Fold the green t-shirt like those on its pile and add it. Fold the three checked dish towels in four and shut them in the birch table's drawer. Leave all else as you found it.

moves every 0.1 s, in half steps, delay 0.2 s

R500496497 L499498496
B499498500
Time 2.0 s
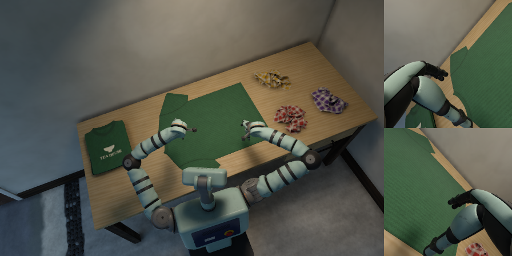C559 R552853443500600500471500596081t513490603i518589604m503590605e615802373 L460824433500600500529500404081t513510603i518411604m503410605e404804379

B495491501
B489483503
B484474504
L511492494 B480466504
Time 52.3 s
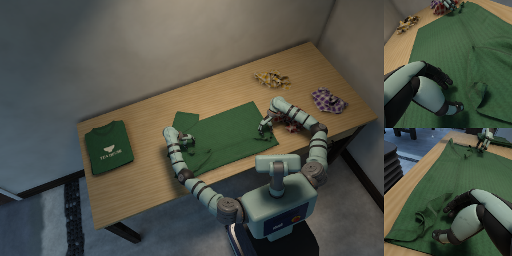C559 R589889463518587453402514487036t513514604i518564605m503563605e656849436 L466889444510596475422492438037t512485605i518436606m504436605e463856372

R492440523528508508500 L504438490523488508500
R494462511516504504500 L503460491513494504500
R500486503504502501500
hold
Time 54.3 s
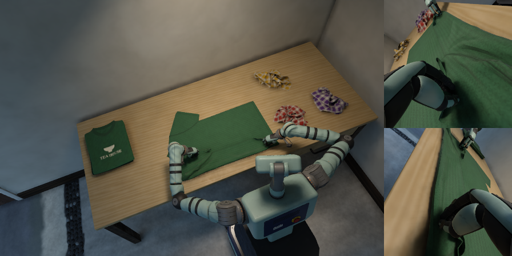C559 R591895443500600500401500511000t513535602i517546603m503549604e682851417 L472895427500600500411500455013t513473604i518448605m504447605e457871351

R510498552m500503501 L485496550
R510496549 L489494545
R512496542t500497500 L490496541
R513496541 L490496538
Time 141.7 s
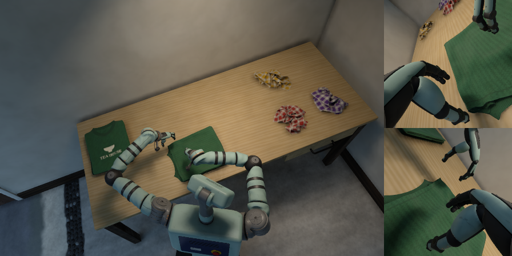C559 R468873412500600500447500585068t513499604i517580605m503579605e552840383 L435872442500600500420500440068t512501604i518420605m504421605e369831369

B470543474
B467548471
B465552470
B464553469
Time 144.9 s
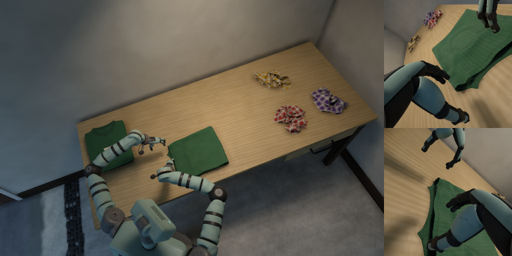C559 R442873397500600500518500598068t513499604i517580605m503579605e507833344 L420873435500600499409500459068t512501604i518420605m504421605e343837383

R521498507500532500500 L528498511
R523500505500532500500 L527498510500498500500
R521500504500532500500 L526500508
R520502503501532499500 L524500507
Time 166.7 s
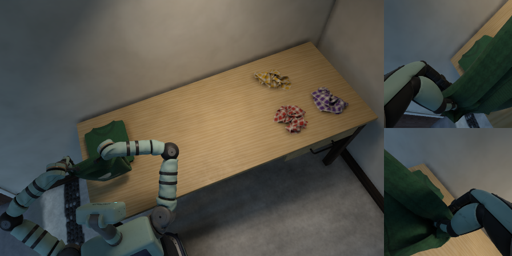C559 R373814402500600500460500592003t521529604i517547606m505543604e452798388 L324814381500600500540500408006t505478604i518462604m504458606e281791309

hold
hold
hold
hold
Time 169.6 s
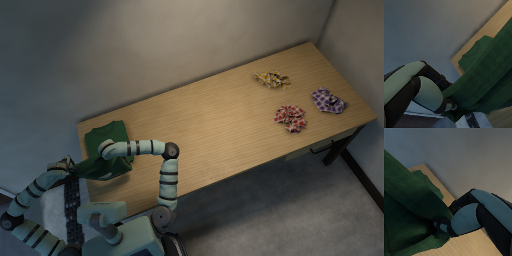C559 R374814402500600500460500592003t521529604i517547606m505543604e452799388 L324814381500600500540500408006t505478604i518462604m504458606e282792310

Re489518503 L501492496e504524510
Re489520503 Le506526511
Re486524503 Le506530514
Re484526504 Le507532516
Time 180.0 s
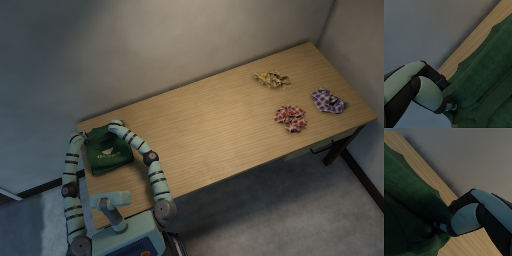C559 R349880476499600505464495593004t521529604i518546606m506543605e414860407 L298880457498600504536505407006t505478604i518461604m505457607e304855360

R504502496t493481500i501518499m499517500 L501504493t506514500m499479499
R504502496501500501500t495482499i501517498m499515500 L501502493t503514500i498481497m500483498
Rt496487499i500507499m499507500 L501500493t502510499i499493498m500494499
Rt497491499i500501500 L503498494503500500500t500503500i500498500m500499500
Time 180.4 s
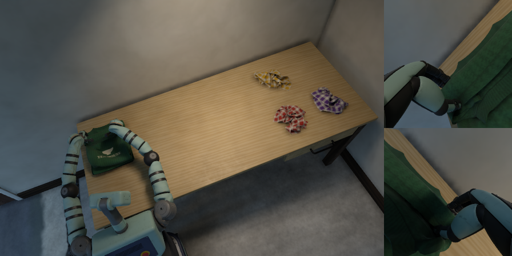C559 R349882476498600505464495593040t513513604i518567605m504564605e415861408 L297882457498600504536505407042t513488604i518434605m503433605e303856360

R501496496501500501500 Lt499499500
L500496494i500502501
R503498497t499500500 L500496494501500501500t499498500i500501500m500501500
R501496499503500500500t500501501
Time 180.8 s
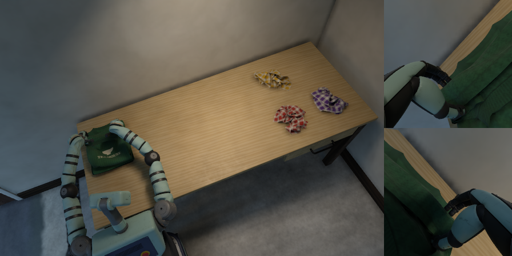C559 R349882476498600506464494593050t511505603i518568605m503568605e415861408 L298882457498600505536506407047t513491604i518431605m503432605e302856360

Rt500502501 L500494494503500500500t500498500
R501492496t501503501 L500492494503500500500
R501492496501500501500t501503500 L501492496
R503492497503500503500t501503500 L503492494503500503500
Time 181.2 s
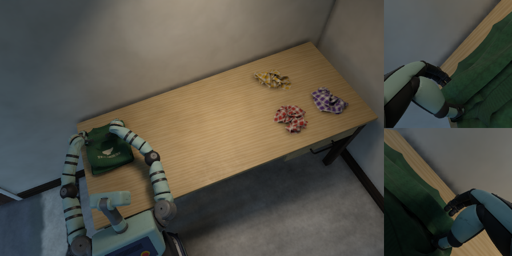C559 R349882477498600507464493593048t511507604i518568605m503568605e415861408 L297881457498600507536507407044t513489604i518432605m503432605e301856359

R503492497t500503500 L503492494t500500501
R501492496503500500500 L500492494503500500500
R501492496503500500500 L501492496503500500500
R501490496503500500500 L503492494503500500500
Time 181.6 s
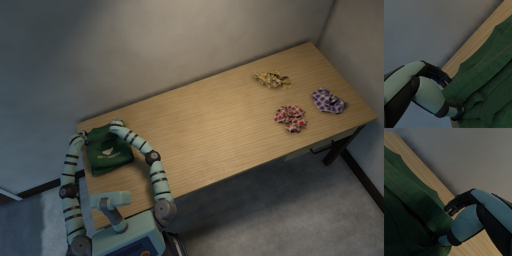C559 R349880477497600508465491593045t513510604i518568605m503568605e416861408 L297880458496600508536509407044t513489605i518432605m503432605e301856359

R503484491506500503500 L504484490504500501500t500500499
R504478487507500504500 L506478486509500503500
R506474486509500503500 L506474486510500504500
R503474486509500503500 L506474486509500503500
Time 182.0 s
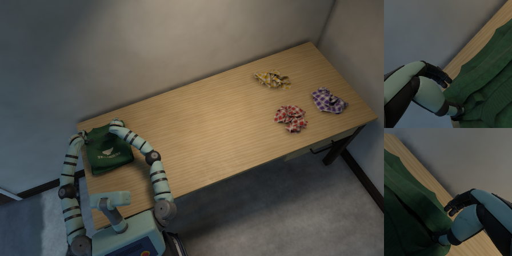C559 R349878477495599512465487593044t513511604i518568605m503568605e418861409 L298878457496599511536512407044t513489605i518432605m503432605e297855357

R503476486509500503500 L507476487509500503500
R504476484509500503500 L508478486509500503500
R505480475507500504500 L513480476509500503500e477494486
R507486462507500504500 L520484466509500503500e470494479
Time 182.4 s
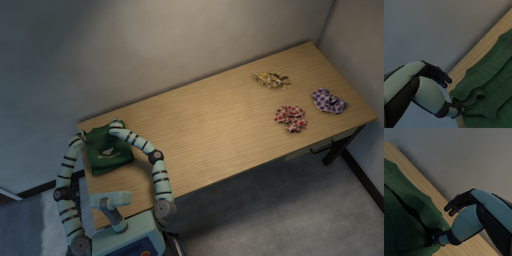C559 R349873474493598518465481592044t512511604i518568605m503568605e422860409 L299873455493598518535520408044t513489604i518432605m503432605e293854355

R507488453509500503500 L524488462509502503500
R507488456509500503500 L522490463506502503500
R505492475 L513494476504500501500
R503496491 L504496490
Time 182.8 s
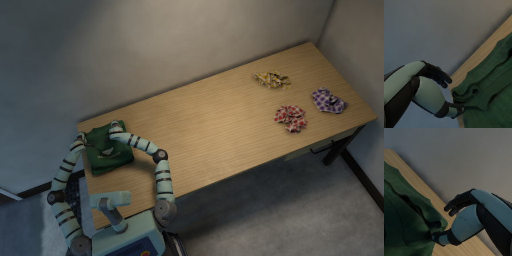C559 R351870467491596525466473590044t512511604i518568605m503568605e429861411 L303870449491596525534527410044t513489604i518432605m503432605e285853349

hold
hold
hold
hold
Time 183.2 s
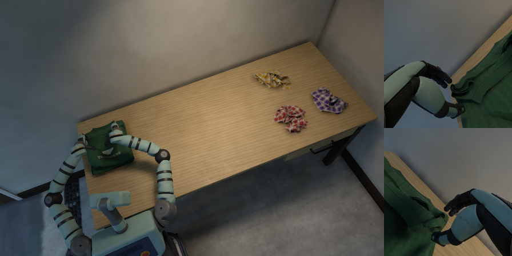C559 R351870465490596526466473590044t512511604i518568605m503568605e430861411 L304870447490596526534528410044t513489604i518432605m503432605e284853349

R500496497
hold
R500496497
hold
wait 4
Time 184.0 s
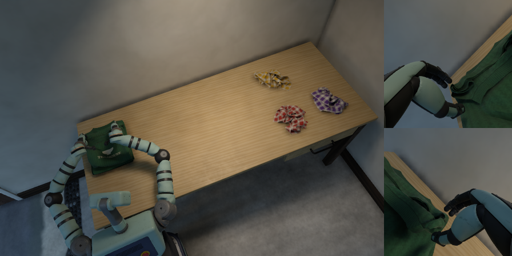C559 R351870465490596526466473590044t512511604i518568605m503568605e429861411 L304870447490596526534528410044t513489604i518432605m503432605e284853349

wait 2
R496510484504500501500t500504500i500496500m500496500 L514510491501500501500t500496500i500504500m500504500
R491524472509500503500t500509500i500490500m500491500 L525524486506500503500t500491500i500510500m500509500
R491530475509500503500t500511500i500488500m500488500 L525530486509500503500t500488500i500512500m500512500
R491528480507500504500t500505500i500494500m500495500 L520530491509500503500t500492500i500508500m500508500
R494530486506500503500t501508498i500496499m500498499 L513530496506500503500t500493499i500504499m500502499
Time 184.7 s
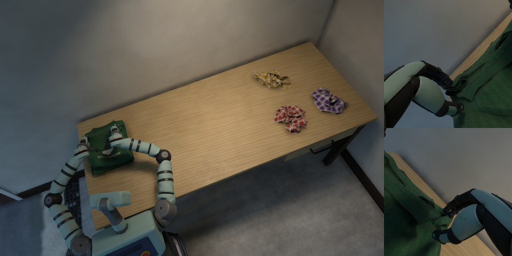C559 R349875461489595530467468589028t512518605i518559605m503560605e431864411 L308875445489595530534532411028t513482604i518441605m504440605e283855348

R497532494504500501500t500501500i500498500m500498500 L507532499504500501500t500501500i500502500m500502500
R497530497504498501500t500503500i500497500m500496500 L503530500504500501500t500498500i500502500m500503500
R497526500504498501500 L501524501504500501500t500497500i500502500m500501500
R497514506506500503500t501509498i500494499m500497499 L499514504506500503500t501484496i500510497m500505498
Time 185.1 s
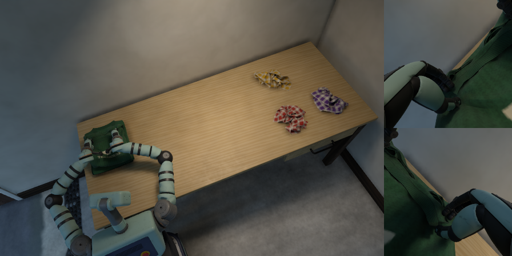C559 R348882460487593534467464587020t513523604i518555605m503556605e433869411 L309882446487593534533536413020t513478604i518445605m504445605e281859348

R496504513506500503500t502520493i499487496m501494498 L494504511506500503500t503474490i499517494m500508497
R493500521506500503500t503524490i499485494m501492497 L490500521507500501500m500508497
R490498533507500501500t502515494i500490496m500494498 L487498530507500501500t501491497i500506498m500505499
R488496538507500501500t501507498i500495499m500497500 L483496537509500503500t501499500i500504499m500500501e520504517
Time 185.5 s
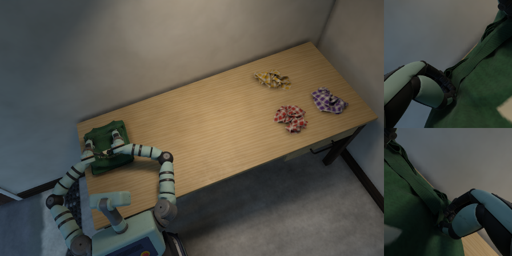C559 R346884464485591538467459585000t514535601i517547603m504549603e432871411 L308884450485591538533541415000t513460599i517454603m504453602e282862349

R488496541507500504500t500503500i500498500m500500501 L480496540507500504500t500502502i500502500
R489496543507500504500t500501501 L482496538507500504500t500504502i500501500m500499501
R489496543509500503500t500499501i500499500 L482496538507500501500t500504502m500499501
R489498540509500503500t500498501m500500501 L482498538507500501500t500504502i500500501m500499501
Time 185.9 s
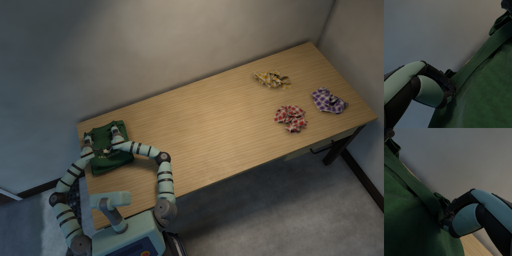C559 R344884473484589542468455584001t513535602i517547604m504549604e428872411 L304884458483589542532545417000t513463602i518454604m504452603e286862352

R489500540507500504500t500498501i500500501e470496496 L480498537509500503500t500504502i500499501m500499501
R489500543506500503500t500498501i500501501m500501501 L479500538509500503500t500504501
R490500547507500501500t500498501 L478502540509500503500
R490502544509500503500m500500501 L478502537507500504500
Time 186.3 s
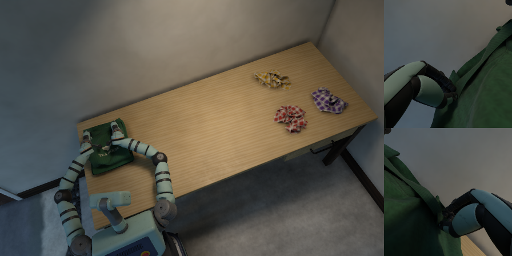C559 R341884483482587546469451581003t513532603i518547605m504549605e422871410 L299884467482587546531549419003t513468603i518453604m503451604e292864356

R493504538509500503500 L480502534507500504500t500502501i500499501
R497502528507500504500 L485502524509500503500
R499500518506502503500 L489500511507500501500
R500492508504502501500 L494490503
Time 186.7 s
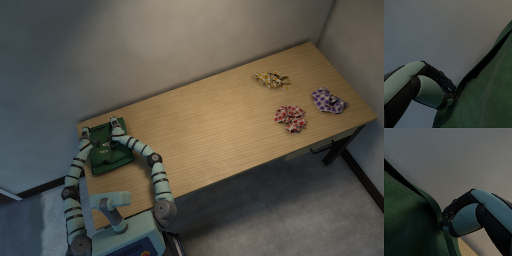C559 R339885492480584550470446578005t513531604i518548605m504549605e416870408 L295885475481584551530554422005t513470604i518452605m503451605e301865360

R503478500 L497476497
R508460491t500499500 L501458487
R510448484 L503448480501500501500
R504460484 L506462483t500505500i500494500m500495501
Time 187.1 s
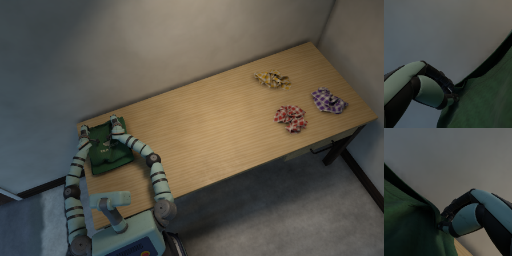C559 R340881493481583552471444578005t513530604i518548605m504549606e415869408 L294881476480583552530555422006t513470604i518452605m503451605e301864360

R503484491
hold
L501500496
R501496496
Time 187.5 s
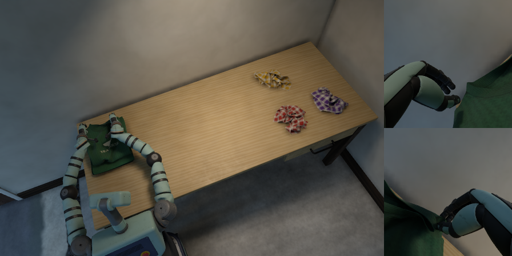C559 R340876492480583552471444578006t513530604i518548605m504549606e416867409 L294876474480583552529556422015t513474604i518447605m503447606e299862359

hold
hold
L501498493
R503498494
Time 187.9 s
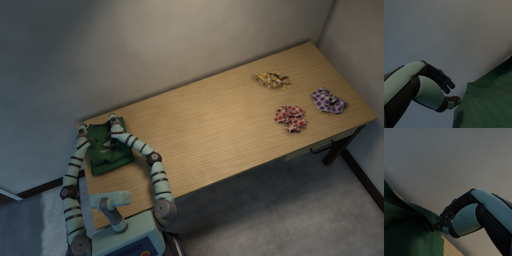C559 R340876492480583552471444578006t513530604i518548605m504549606e416867409 L294876474480583552529556422016t513475604i518446605m503446606e299862359

hold
hold
hold
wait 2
R497506503501498501500
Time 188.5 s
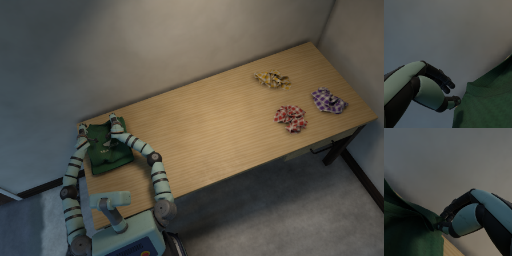C559 R340876492480583552471444578006t513530604i518548605m504549606e417867409 L294876474480583552529556422016t513475604i518446605m503446606e299862359

R492516509
R492520511
R492518511501500501500
R493518510
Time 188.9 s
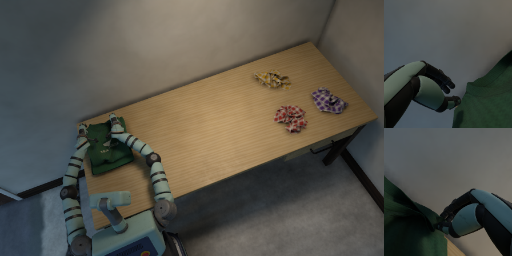C559 R339880494479583552470444577006t513530604i518548605m504549606e414868408 L294876474480583552529556422016t513475604i518446605m503446606e299862359

R493518507501500501500
R497510503
R500500497
hold
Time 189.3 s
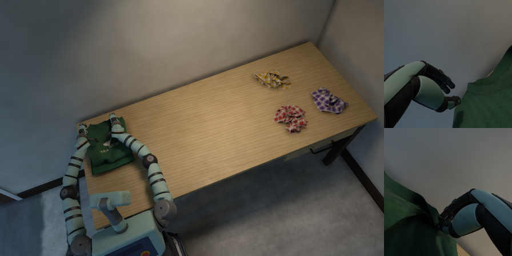C559 R337883497479582553471443577006t513530604i518548605m504549606e409869406 L294876474480583552529556422016t513475604i518446605m503446606e299862359

hold
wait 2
R503500494
hold
hold
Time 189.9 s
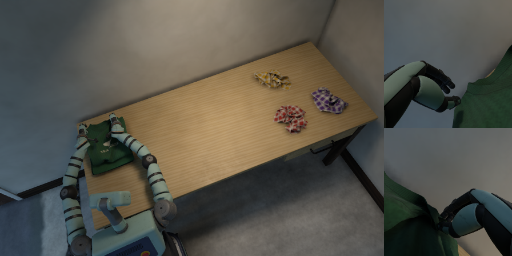C559 R337884497479582553471443577006t513530604i518548605m504549606e409869406 L294876474480583552529556422016t513475604i518446605m503446606e299862359

hold
Rt500498501i500501501m500501500 L501496493t500505500i500495500m500495500
R503498497t500493501i500507501m500507500 L501494490499498501500t500510500i500490500m500490500
R501498499t500487501i500513500m500513500 L503492489
R501498499t500486500i500513499m500513499 L504492490
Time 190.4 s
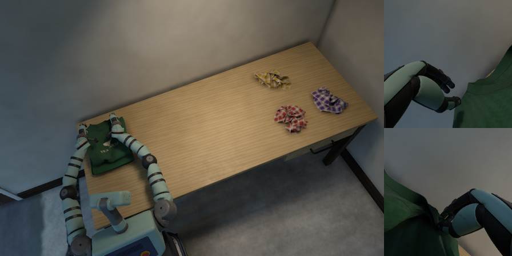C559 R337884497479582553471443577009t513529604i518550606m504551606e409869406 L294876474479583552530556422025t513479604i518442606m503442606e298862359

R500500497t500487500m500509500 L503492491499500499500
R501500499t500487500 L503492491
R500500500t501487500i500502500m500501500 L503490491497500500500
R497502503501500501500t501487501 L504490490
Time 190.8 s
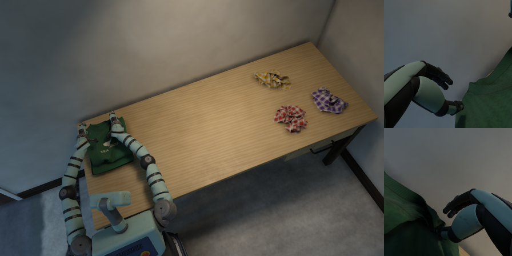C559 R336883498479582553471443577030t512521604i518563605m504563605e406868405 L295875473479584551530555422036t513485604i518436606m503436606e298861359

R494502506t501488501 L504490490499500499500
R499502504503500500500t501489501e423486455 L504490490497500497500
R503496497e462494476 L503488489496500499500e504488501
R504488496e511502506 L504486490494500497500
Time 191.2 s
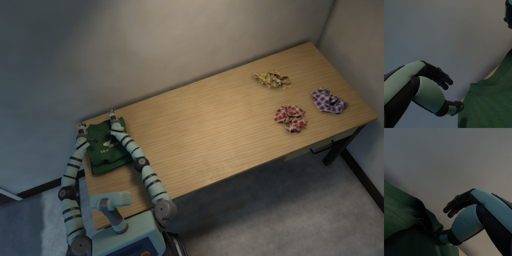C559 R335883500478582554471442576037t512514604i518564605m504563605e395865399 L295873471480585549530553421036t513485604i518436606m503436606e297860358

R506480494501500501500t502494500e516500510 L506482489494500497500
R508476489t502497500e509496506 L507480484493500499500
R510458476496500499500t502499500e531492517 L508472477490500496500
R517448466490500496500t501502501e545488525 L510468470486500494500
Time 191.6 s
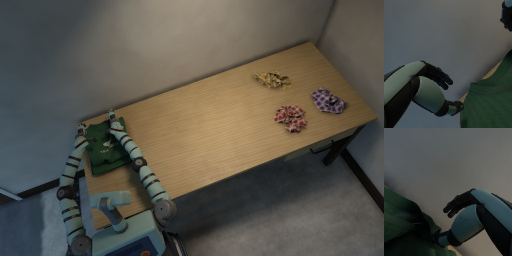C559 R334880501478581554471442576043t513508604i518564605m504563605e396863400 L296871469481587545531549419036t513485604i518436606m503436606e297857357

R518448465489500494500t500506500e531484514 L510470470486500494500
R517446466487500496500t499506500 L510468470486500494500
R519452455482500493500t499505500 L510470467484500493500
R526458445476500490500 L511470463482500493500
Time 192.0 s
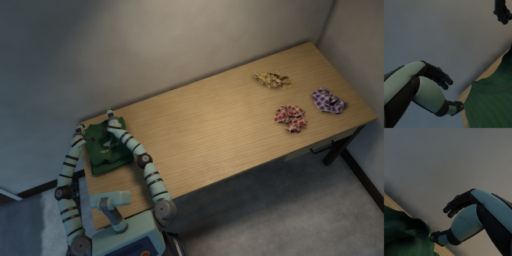C559 R337869495481586547469449581039t513512604i518564605m504563605e405859404 L298864463485592536533539414036t513485604i518436606m503436606e296852356

R526462442474500489500 L514472463480500492500
R526464442474498489500 L514472463480500492500
R526464442474500489500 L512472462482500493500
R526464442473500490500 L514472463482500493500
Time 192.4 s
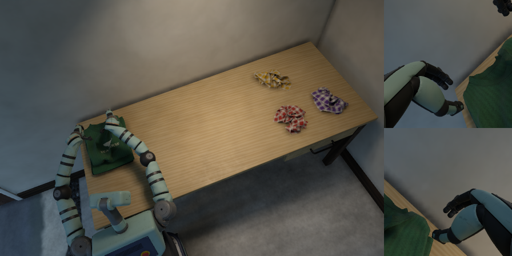C559 R343861483488594531466467588036t513515605i518564605m504563605e411854405 L301859456491597522535524409036t513485604i518436606m503436606e298847356

R528470438473500490500 L515478459482500493500
R532478430473500490500 L518480453482500493500
R531480426472500489500e514484497 L518484450480500492500
R529482430474500489500 L518486453482500493500
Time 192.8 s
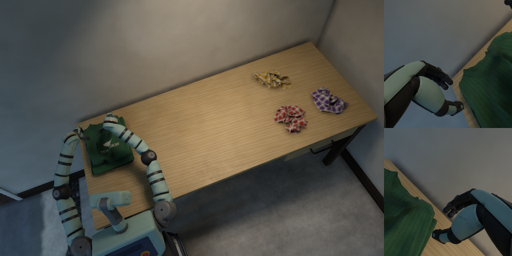C559 R349855469495599512464487592036t513515605i518564605m504563605e414850405 L304854447496600509536510407036t513485604i518436606m503436606e299843354

R518488456484500493500 L513488470490500496500
L504494487496500499500
R501500496
hold
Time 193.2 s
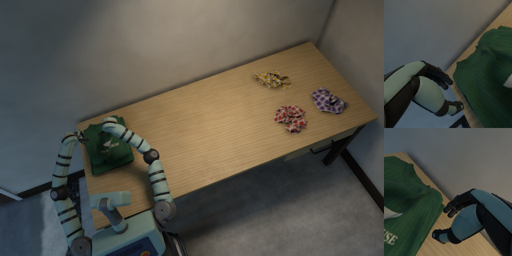C559 R353852460500600501464499593036t513515605i518564605m504563605e416848405 L307852441500600500536500407036t513485604i518436606m503436606e298841353

hold
L501496496
hold
R503512480501500501500t500499500i500501500m500501500 L507512484503500500500t500501500i500499500m500499500
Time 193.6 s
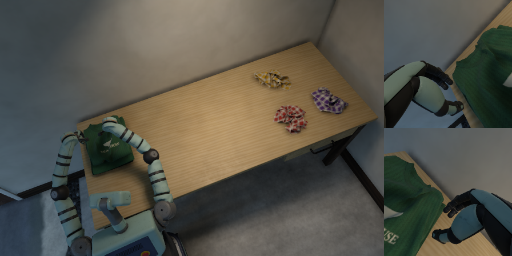C559 R353852460500600500464500593036t513515605i518564605m504563605e416848405 L307852441500600500536500407036t513485604i518436606m503436606e299841354

R508538452506500503500 L518540462507500501500
R514556435509500503500 L525556443509500503500e423534464
R516556432509502503500 L526556439509500503500
R516550432507502504500 L528550440509500503500
